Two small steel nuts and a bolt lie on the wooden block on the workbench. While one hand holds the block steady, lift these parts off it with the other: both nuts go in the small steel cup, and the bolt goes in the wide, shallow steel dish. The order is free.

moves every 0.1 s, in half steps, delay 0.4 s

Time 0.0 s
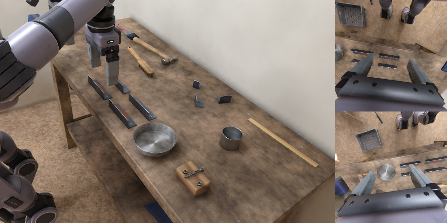C539 R467606418501600500441500581094e438568354 L422613484500600500441500581094e375571536

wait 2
R505500496502504499500
R510500491502508499500
R518500484504512499500
R524500478506518498500e491510484
R530502469508524499500e487512479
R535502464510526499500e488518475
R539506458510530499500e491526471
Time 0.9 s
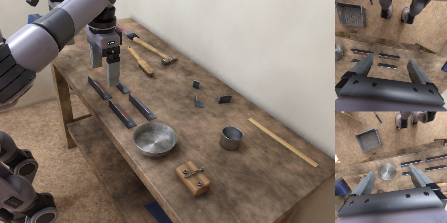C539 R468606416501600501444500583094e438569353 L422613484500600500441500581094e375571536

R543512451513536500500e491532471
R546518446513538502500e490536470
R549524442513540502500e491540471
R548532440514542504500e493544473
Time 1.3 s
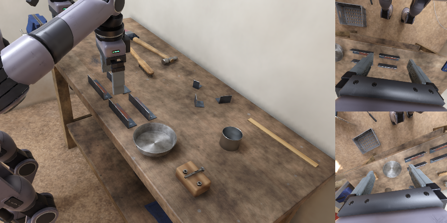C539 R475606410503600508460494591094e436572349 L422612484500600499441501581094e374571536

R548542440513542506500e496548476
R547550443513542508500e502552480
R546560447512542511500e505558484
R544568454510540512500e512560490
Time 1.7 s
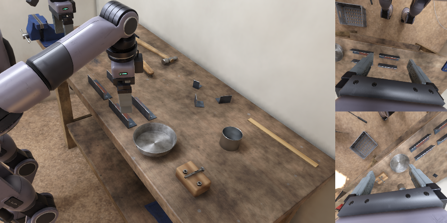C539 R485610398505598517488483598094e434579342 L422613484500600500441500581094e374571536

R543576463508538512500e516558497
R540582475505536515500e520556504
R539586483503534516500e526554509
R536586495500530515500
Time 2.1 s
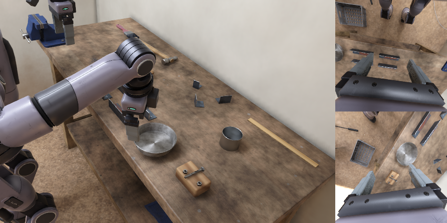C539 R495621386504596526519474594094e434591338 L422612484500600500441501581094e374571536

R535582505496528514500
R534576514492524513500e539546530
R534570521491522511500e538532534
R535560524488520508500e539516536
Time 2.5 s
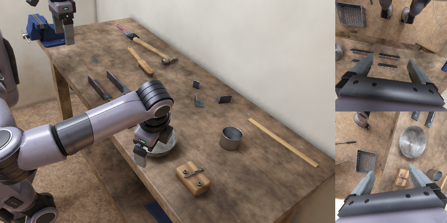C539 R504639382501595530546473585094e438603338 L422613484500600500441501581094e374571536

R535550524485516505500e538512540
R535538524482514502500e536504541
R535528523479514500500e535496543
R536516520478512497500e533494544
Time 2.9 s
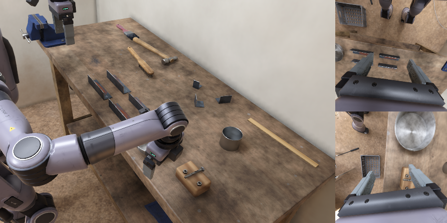C539 R512655385497597525563482576094e446612345 L422613484500600500441500581094e375570536

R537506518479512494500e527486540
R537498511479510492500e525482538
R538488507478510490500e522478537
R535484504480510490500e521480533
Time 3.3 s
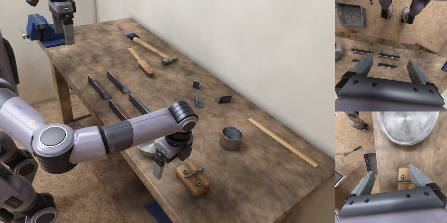C539 R519662390497599512571493570094e454613354 L422612484500600500441500581094e374571536

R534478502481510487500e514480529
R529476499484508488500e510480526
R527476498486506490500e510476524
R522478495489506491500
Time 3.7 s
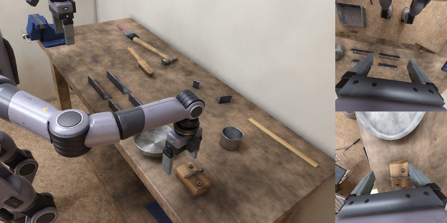C539 R527661392503600497576500565094e460610363 L422612484500600500441500581094e375571536

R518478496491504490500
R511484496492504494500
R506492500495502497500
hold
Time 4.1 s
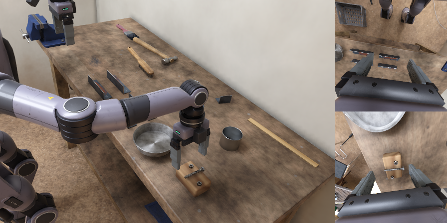C539 R533657392511598485580501560094e463605369 L422613484500600500441500581094e375571536

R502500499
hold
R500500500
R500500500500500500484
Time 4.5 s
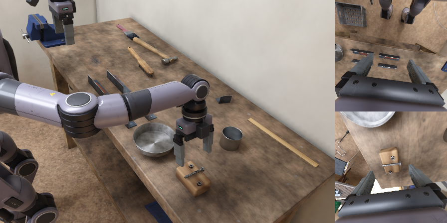C539 R536654392514597480581500559094e463604371 L422613484500600500441500581094e374571536

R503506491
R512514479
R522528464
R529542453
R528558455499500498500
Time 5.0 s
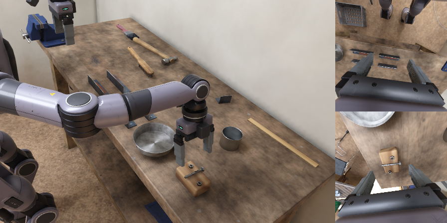C539 R536654392514597480581500559094e463604371 L422613484500600500441500581094e374571536

R522570470
R513562483
R508544491
R503524495
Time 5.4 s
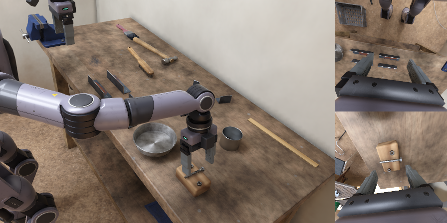C539 R540659385514597480581500558078e464606373 L422613484500600500441500581094e374571536

hold
hold
R500500500500500500460
R500500500500500500460
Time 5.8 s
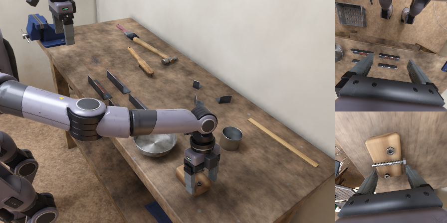C539 R543672380514597480581500558078e465612376 L422613484500600500441500581094e374571536

R500500500500500500460
hold
hold
R500500500500500500490
R500500500500500500490
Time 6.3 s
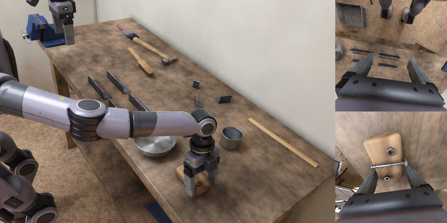C539 R543673380515597480581500559078e465612376 L422613484500600500441500581094e374571536

R500500500500500500490
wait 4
R500494500 L504504494496498499496
R500486500497500499500 L510512486489496499500
R501472502495498497500 L521522474480492498500
R498462507495498497500 L530528463471488495500
R491460524497496499500 L539534450462482493500
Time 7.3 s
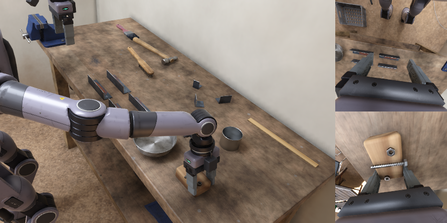C539 R543673380515597480581500558061e465612376 L422613484500600499441501581094e374571536

R484464541500494500500 L547536443455478496500
R477472560505490503500 L551534442451474497500
R473480572508488504500e499482496 L553530443450472495500
R469484579506486504500 L552524447453470496500
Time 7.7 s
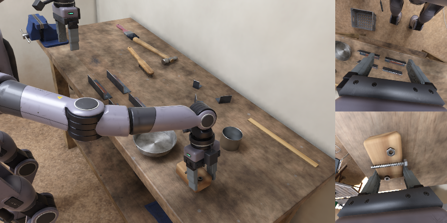C539 R543667381516596477580500559061e465610375 L427617478503598483436515575090e377576538

R467482582503486503500 L552520454451470499500
R469484579501486502500 L555516461451470499500
R471482579500486500500 L555512468453468498500
R469482579502486499500 L555510474454466500500e501548508
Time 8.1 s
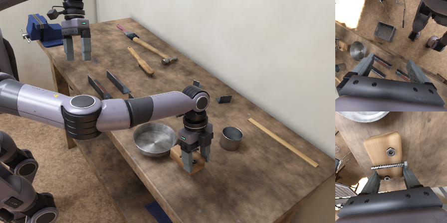C539 R538662394517597481576500565061e464607373 L438624465512587452424540552090e380588541

R469482579503486501500 L555510480454466502500e500552506
R469482579501486502500 L556510491457466503500
R469482579500486500500 L554510497457464503500
R467482580500486500500 L554514504457464503500
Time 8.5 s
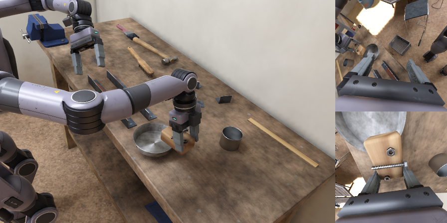C539 R531658411518597484568500573061e465604375 L450628457526566429417552517090e382601543

R469482579500486500500 L552514511457464503500
R469482579501486502500 L550516520459462505500
R469482579503486501500 L548520526459462505500
R469482579504486501500 L544524532459462505500
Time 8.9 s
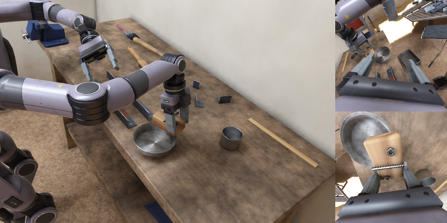C539 R524654428520597486560500580061e466603380 L462630456545542421416549478090e382612544

R470484577504488501500 L541530537460460506500
R473484572503488501500 L536532547462460506500
R475486560503490501500 L532534555463460503500
R478488549502492499500 L526538555468462504500
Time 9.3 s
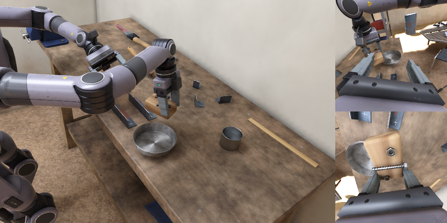C539 R517651445520597489552499586061e468601389 L472634460565520427425534443090e380622544

R485490538500492500500 L520536548474466504500
R490492526 L511524534482476502500
R494496514497498499500 L505516522488486502500
R498498507 L503506510
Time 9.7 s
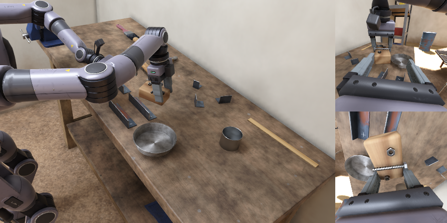C539 R511648459521598492544498590061e468600398 L479642470583505445445512418090e381616544

R499498503497500499500
R499498498497500499500 L500500500500498500500
hold
hold
